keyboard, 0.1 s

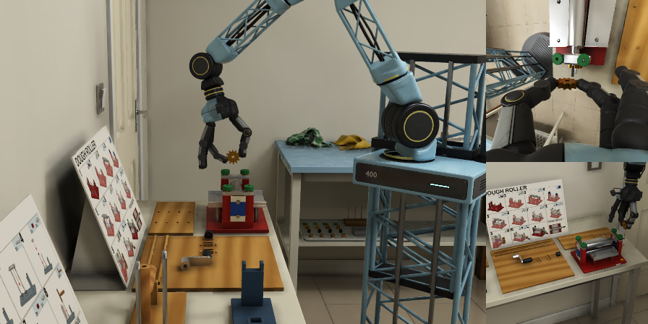R -27 374 1839, 30 93 -19, -95 30 -4, 35, tips 0 -30 175, 30 95 176, 0 27 178, -30 95 176. Base. Camera 1404, 0 21 98, 100 -2 0

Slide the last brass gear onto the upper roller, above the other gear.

> d1 f15 w4 x15
